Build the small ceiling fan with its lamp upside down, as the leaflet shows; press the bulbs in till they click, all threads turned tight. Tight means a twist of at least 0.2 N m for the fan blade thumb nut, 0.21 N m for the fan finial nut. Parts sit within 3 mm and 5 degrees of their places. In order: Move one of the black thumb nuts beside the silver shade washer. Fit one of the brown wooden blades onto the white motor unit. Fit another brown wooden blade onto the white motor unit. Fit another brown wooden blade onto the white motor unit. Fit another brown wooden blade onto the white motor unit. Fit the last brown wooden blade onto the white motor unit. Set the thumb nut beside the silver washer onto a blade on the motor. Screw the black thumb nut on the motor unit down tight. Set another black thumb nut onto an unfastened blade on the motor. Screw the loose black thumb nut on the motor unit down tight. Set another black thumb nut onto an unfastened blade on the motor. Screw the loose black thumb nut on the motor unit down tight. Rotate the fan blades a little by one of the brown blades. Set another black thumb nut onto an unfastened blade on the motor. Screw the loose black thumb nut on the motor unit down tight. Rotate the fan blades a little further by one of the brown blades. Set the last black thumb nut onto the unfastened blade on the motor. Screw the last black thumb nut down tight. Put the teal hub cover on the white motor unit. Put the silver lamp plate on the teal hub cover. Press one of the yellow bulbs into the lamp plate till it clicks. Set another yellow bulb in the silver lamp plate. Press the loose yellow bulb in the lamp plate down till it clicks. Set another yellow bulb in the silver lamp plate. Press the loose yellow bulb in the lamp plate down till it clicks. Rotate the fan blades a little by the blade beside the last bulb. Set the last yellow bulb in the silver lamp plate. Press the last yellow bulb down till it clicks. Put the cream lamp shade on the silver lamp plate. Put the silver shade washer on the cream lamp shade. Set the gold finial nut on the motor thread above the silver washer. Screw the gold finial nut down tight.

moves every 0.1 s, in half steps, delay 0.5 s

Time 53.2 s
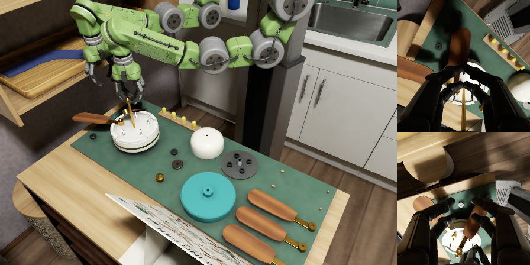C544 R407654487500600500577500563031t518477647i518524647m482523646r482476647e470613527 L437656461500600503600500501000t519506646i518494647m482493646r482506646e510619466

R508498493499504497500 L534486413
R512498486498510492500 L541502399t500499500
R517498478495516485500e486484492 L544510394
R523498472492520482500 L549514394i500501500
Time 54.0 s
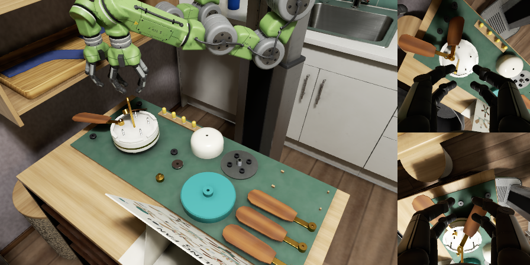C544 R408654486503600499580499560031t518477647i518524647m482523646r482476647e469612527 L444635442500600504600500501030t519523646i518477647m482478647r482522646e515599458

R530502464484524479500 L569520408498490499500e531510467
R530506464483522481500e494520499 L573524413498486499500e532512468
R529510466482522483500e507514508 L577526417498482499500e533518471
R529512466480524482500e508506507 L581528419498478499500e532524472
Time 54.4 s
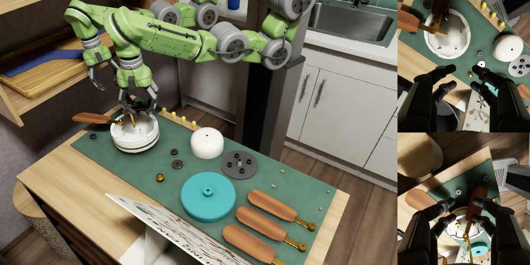C544 R413654480515599492587490549031t518477647i518524647m482523646r482476647e466610525 L454638422500600504600500501029t519523646i518478646m482478647r482522646e521601449

R531514467479522484500e505504507 L585530424498474499500e535522474
R528512468480520486500e509506508 L586530430498474499500e536520477
R526510471481518489500 L591528434498474499500
R522508478484516491500 L595530439498474499500
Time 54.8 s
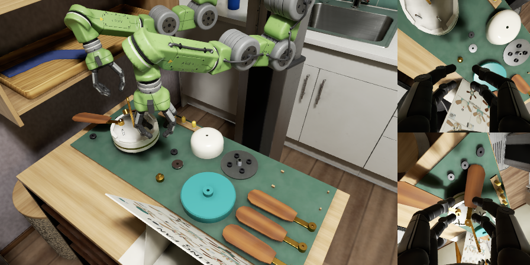C544 R420655470529593476592480532031t518477647i518524647m482523646r482476647e466615525 L470643399500600503600500508029t519523646i518478646m482478647r482522646e528604442

R515506486490510494500 L597532443498474499500
R508502493495504497500 L596534449498474499500
Re495532497 L600536454498474499500
Re494522499 L602536459498474499500
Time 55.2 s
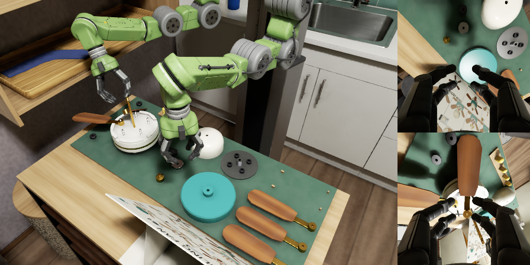C544 R426657462534584459594472521031t518477647i518524647m482523646r482476647e469616527 L487649382499600503597500526029t519523646i518478646m482478647r482522646e536608437

L603538465498476499500
L606538468497476498500e537522496
L605538473497476498500
L605538477499478497500
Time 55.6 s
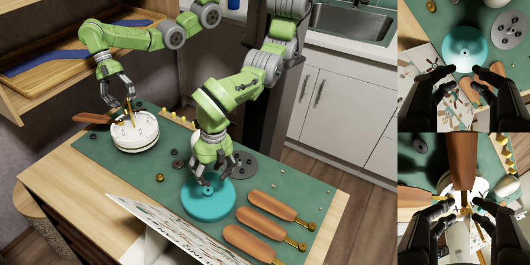C544 R429659457534579450594469516031t518477647i518524647m482523646r482476647e470630528 L508656369499600502590500544029t519523646i518478646m482478647r482522646e545614433

L608538481499478497500
L608538484498478499500
L606538487498478499500
L596538490498480499500
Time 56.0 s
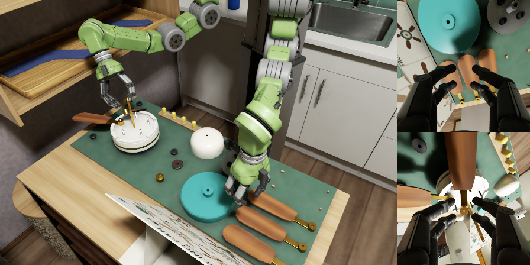C544 R429659457535579450594469516031t518477647i518524647m482523646r482476647e470633528 L530665361499600501580500560029t519523646i518478646m482478647r482522646e554620432

L577534494498484499500
L553528496499490497500
L531520499499494497500
L513512501
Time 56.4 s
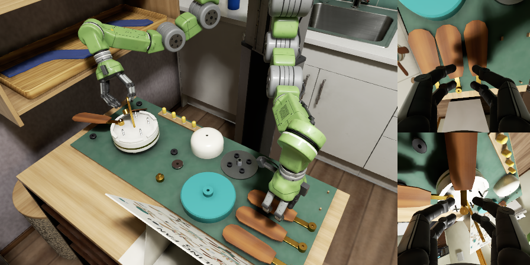C544 R429659457535579450594469516031t518477647i518524647m482523646r482476647e470632528 L553674356499600501569500573029t519523646i518478646m482478647r482522646e562625431

hold
hold
hold
hold
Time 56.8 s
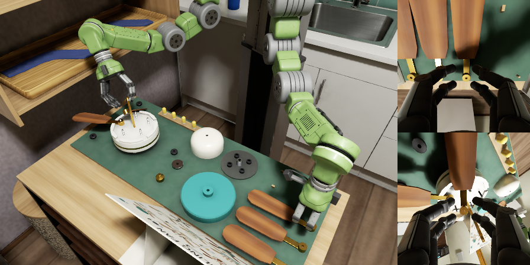C544 R429659457535579450594469516031t518477647i518524647m482523646r482476647e470632528 L570681354499600500560500580029t519523646i518478646m482478647r482522646e568628430

hold
hold
R497500505
L501498503
hold
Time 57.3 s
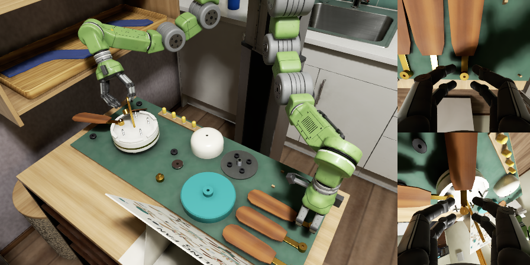C544 R429659457535579450594469516031t518477647i518524647m482523646r482476647e470632528 L572683353500600500559500581029t519523646i518478646m482478647r482522646e568629430

hold
R503502499
R506504497e503512499
R508508493
R510512490
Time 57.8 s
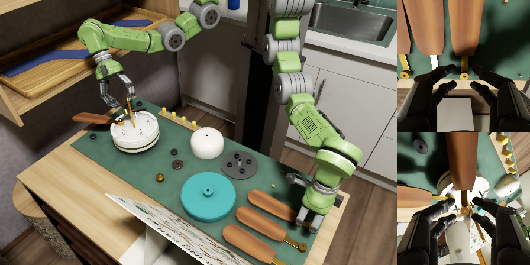C544 R428659458535579450594469516031t518477647i518524647m482523646r482476647e470632528 L572683353500600500559500581029t519523646i518478646m482478647r482522646e568629430

R510514487
R510518490
R507514495
R505508499
R503502499
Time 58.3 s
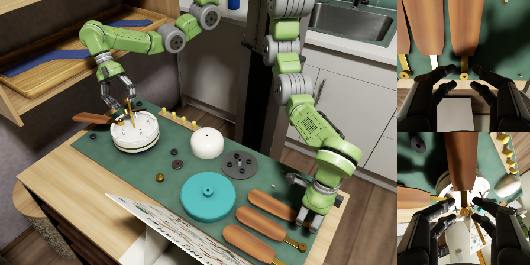C544 R429660457535579450594469516031t518477647i518524647m482523646r482476647e470634527 L572683353500600500559500581029t519523646i518478646m482478647r482522646e568630430

R502500501
hold
Rt500503500i500497500m500498500r500504500e497518498
Rt500505500i500495500m500495500r500506500e497518498
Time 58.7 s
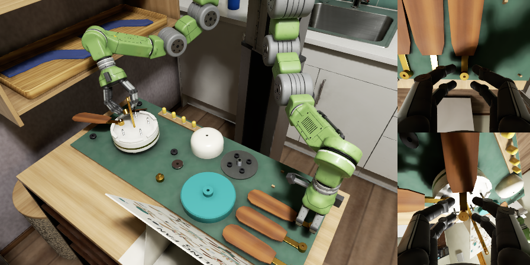C544 R431664454535579450594469516031t518477647i518524647m482523646r482476647e471638526 L572683353500600500559500581029t519523646i518478646m482478647r482522646e568630430

Rt500505500i500495500
Rt500505500i500495500m500495500r500506500
Rt500505500i500495500m500495500r500506500
Rt500505500i500495500m500495500r500506499
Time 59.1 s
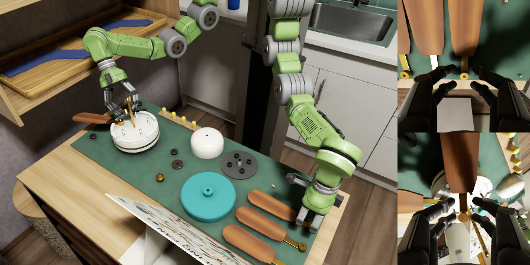C544 R432664453535579450594469516031t518477647i518524647m482523646r482476647e471638526 L572683353500600500559500581029t519523646i518478646m482478647r482522646e568630430

Rt500505500i500495500m500500499r500501499
Rt500505500i500495500m500500499
Rt500505500i500495500
Rt500505500i500495500
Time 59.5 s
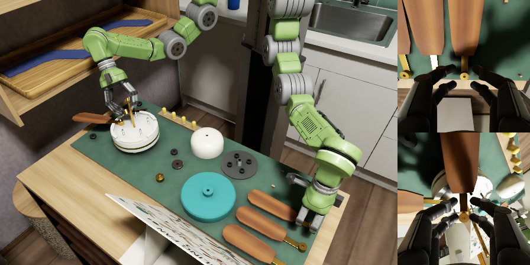C544 R432664453535579450594469516021t518482647i518519647m482519647r482482647e470640526 L572683353500600500559500581029t519523646i518478646m482478647r482522646e568630430

Rt500505500i500495500
Rt500504500i500495500
Rt500501499i500498499r500502499
Rt500506496i500490495m500490497r500510496
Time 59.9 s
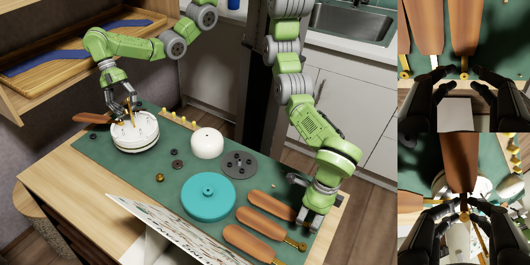C544 R432664453535579450594469516008t518489647i518513647m482519647r482483647e470640526 L572683353500600500559500581029t519523646i518478646m482478647r482522646e568630430

Rt500511494i500482491m500483494r500518493
Rt500515493i500478488m500478491r500522491
hold
Rt500510495i500484492m500486495r500514495
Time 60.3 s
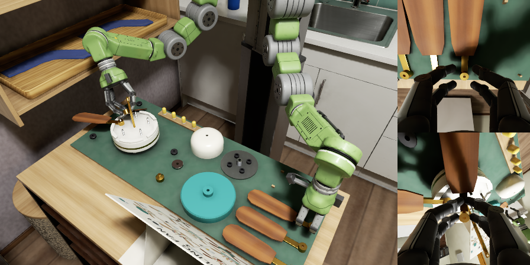C544 R432664453535579450594469516000t518493647i518509648m482519647r482483647e470640526 L572683353500600500559500581029t519523646i518478646m482478647r482522646e568630430

Rt500511494i500482491m500485494r500515494
Rt500510495i500483492m500487495
Rr500515494
hold
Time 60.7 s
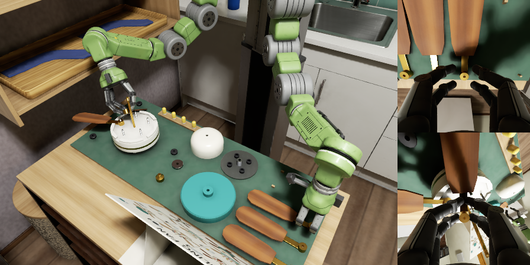C544 R432664453535579450594469516000t519493646i518509647m482517646r482485646e470640526 L572683353500600500559500581029t519523646i518478646m482478647r482522646e568630430

R501496503502502501500
R501492503505502503500
R502488504510502506500
R504486505515504506500
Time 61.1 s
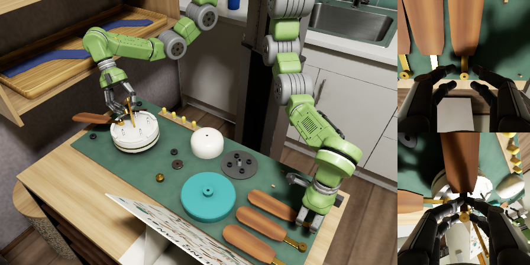C544 R432664453535579450594469516000t519493646i518509647m482517646r482485646e470640526 L572683353500600500559500581029t519523646i518478646m482478647r482522646e568630430

R508488509521504507500
R512488511526504510500
R513488514527504513500t500512494i500481490m500484493r500517493
R513490514529502514500t500513493i500479489m500482492r500519492
R513494514529502514500t500515493i500477488m500480492r500521491
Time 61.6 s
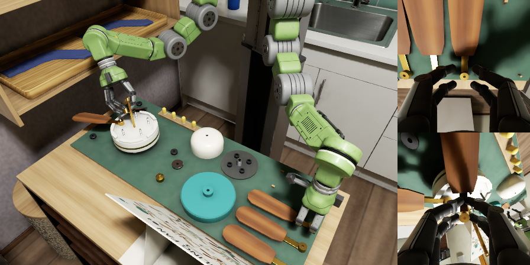C544 R432663454532582453595471513000t519493646i518509647m482517646r482485646e471639525 L572683353500600500559500581029t519523646i518478646m482478647r482522646e568630430

R514496512529502514500
R512498511528500516500m500481492
R510500510528500516500
R510502510528500516500
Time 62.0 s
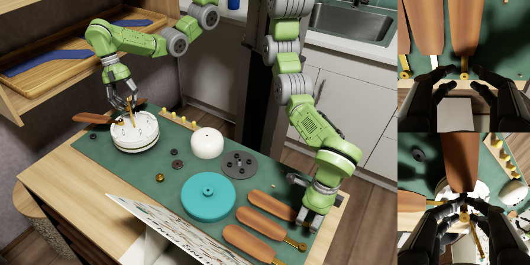C544 R434661456524591467597476505000t519493646i518509647m482517646r482485646e473635522 L572683353500600500559500581029t519523646i518478646m482478647r482522646e568630430

R511504509526498515500
R509506505523498513500t500512494i500480490m500484494r500518493
R507508504517498510500t500510494i500483491m500487495r500515494
R504510505512498507500
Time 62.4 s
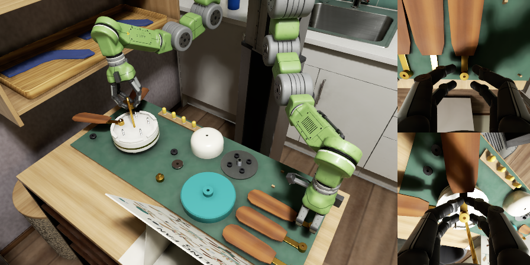C544 R436661459513598487599486500000t519494647i518509647m482517646r482485646e477627519 L572683353500600500559500581029t519523646i518478646m482478647r482522646e568630430

R501508503507500504500t500510495
R501502503503500502500i500483492
R501500503
hold
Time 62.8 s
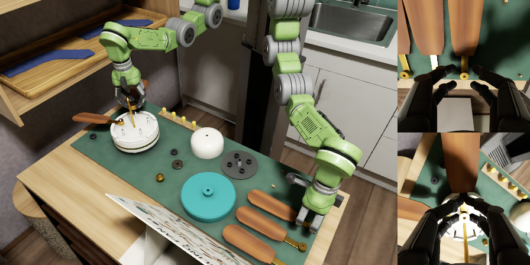C544 R438662460503600506600497500000t519494647i518509647m482517646r482485646e481622515 L572683353500600500559500581029t519523646i518478646m482478647r482522646e568630430

hold
R499504502499502497500
R498512503500502493500
R498514503
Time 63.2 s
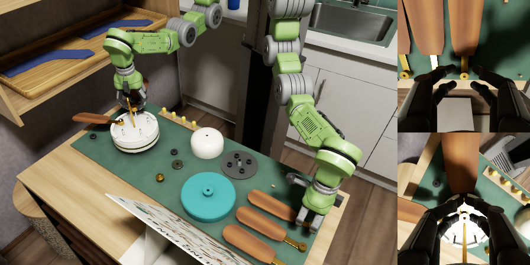C544 R438663461499599512600501500000t519493646i518509647m482517646r482485646e482622514 L572683353500600500559500581029t519523646i518478646m482478647r482522646e568630430

R498512503499500497500e496502500
R501506503e498500499
Re498500499
hold
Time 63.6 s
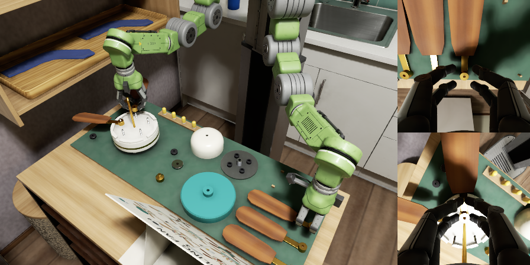C544 R438664460500599512600500500000t519493646i518509647m482517646r482485646e481622514 L572683353500600500559500581029t519523646i518478646m482478647r482522646e568630430

hold
R501504503
R501510503e498502499
R501516503e500504500
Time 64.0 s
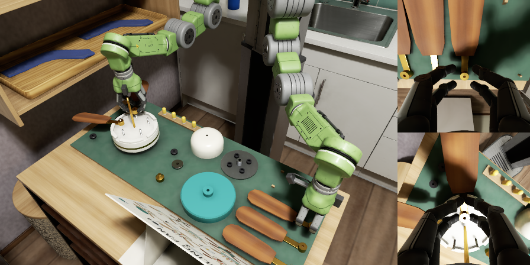C544 R438667461503599512600497499000t519493646i518509647m482517646r482485646e480623514 L572683353500600500559500581029t519523646i518478646m482478647r482522646e568630430

R501520503e500508500
R501518503e500508500
R501512503t500508497i500487494m500490497r500511496e500504500
Rt500503499i500496498m500497499r500504499
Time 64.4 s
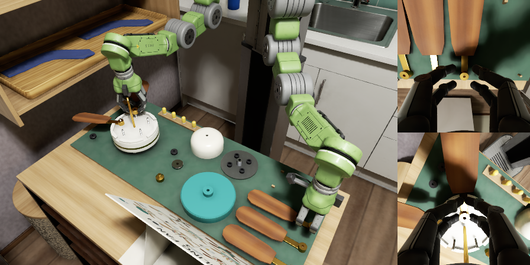C544 R438667461503599512600497499000t519493646i518509647m482517646r482485646e480623514 L572683353500600500559500581029t519523646i518478646m482478647r482522646e568630430

Rt500499500i500501500m500501500r500499500
Rt500498500i500502500m500501500r500499500
R501500503t500497500i500503500m500502500r500498500
Rt500497500i500504500m500502500r500498500
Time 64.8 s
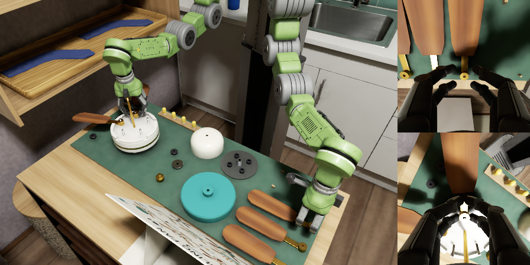C544 R438671460503599512600497499000t519493646i518509647m482517646r482485646e481625514 L572683353500600500559500581029t519523646i518478646m482478647r482522646e568630430

Rt500493500i500508500m500505500r500495500
Rt500487500i500512500m500509500r500492500
Ri500509500m500506500r500494500
Rm500502500r500498500
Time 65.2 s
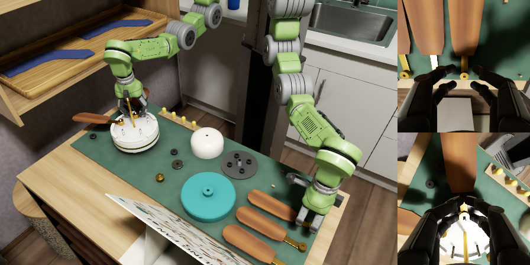C544 R438672460503599512600497499001t519493646i518510647m482519646r482483646e481625514 L572683353500600500559500581029t519523646i518478646m482478647r482522646e568630430

Rm500498500r500501500
Rm500497500r500503500
Rm500496500r500502500
hold
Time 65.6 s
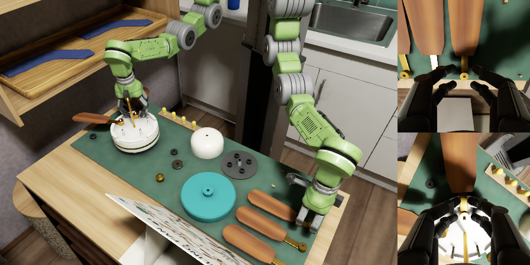C544 R438672460503599512600497499016t519485646i518517647m482523646r482478646e481625514 L572683353500600500559500581029t519523646i518478646m482478647r482522646e568630430

hold
L500502504
L499510506
L498520508
L498528508
L498526508
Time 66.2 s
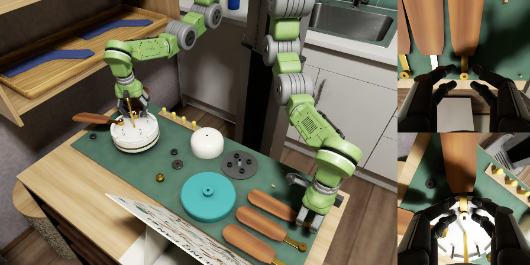C544 R438672460503599512600497500028t519478646i518522647m482523646r482478646e481625514 L572683353500600500559500581029t519523646i518478646m482478647r482522646e568630430

L500520504
hold
L501502503
hold
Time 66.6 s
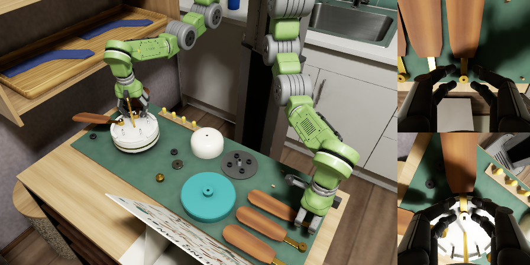C544 R438672460503599512600497500028t519478646i518522647m482522646r482478646e481625514 L572686354500600500559500581029t519523646i518478646m482478647r482522646e568631431

Lt500496500i500505500m500505500r500496500
hold
Lt500496500i500505500m500505500r500496500
Lt500496500i500505500m500506500r500496500
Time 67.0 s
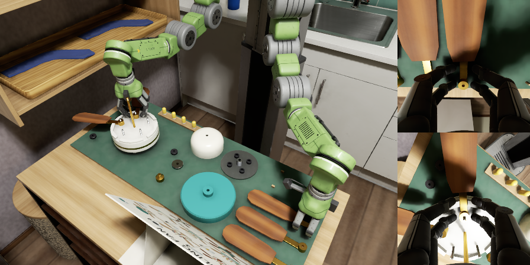C544 R438672460503599512600497500028t519478646i518522647m482522646r482478646e481625514 L572690354500600500559500581029t519523646i518478646m482478647r482522646e568633431

Lt500496500i500505500m500501499r500496500
Lt500496500i500505500m500500499r500501500
Lt500496500i500505500r500501500
Lt500496501i500505500
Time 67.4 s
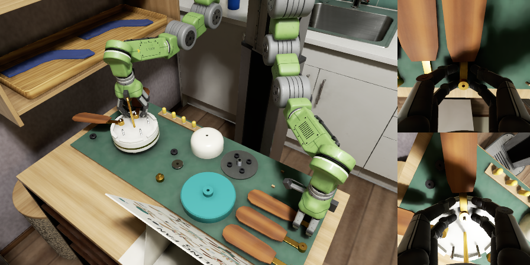C544 R438672460503599512600497500028t519478646i518522647m482522646r482478646e481625514 L572690354500600500559500581021t519519646i518482647m482482647r482519646e568633432

Lt500496501i500505500
Lt500498499i500504498m500505499r500495499
Lt500496497i500508496m500510497r500491497
Lt500496497i500508496r500490497
